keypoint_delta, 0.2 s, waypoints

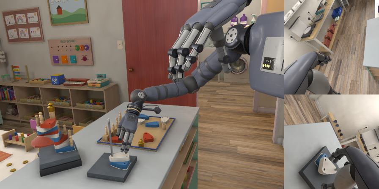R -93 456 859, -35 93 -8, -6 -10 -99, 62, tips 15 8 124, 23 85 125, 7 86 125, -10 40 66, -22 39 60. L 109 75 426, 0 100 0, 95 0 32, 96, tips 15 12 123, 21 -106 124, 4 -106 125, -13 -107 122, -28 -104 102. Base. Camera 541, -1 26 96, 100 5 0

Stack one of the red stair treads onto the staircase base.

R496499505516502507492503519t500500500i500500500m500500500r500500500l500500500 L500500500500500500500500500
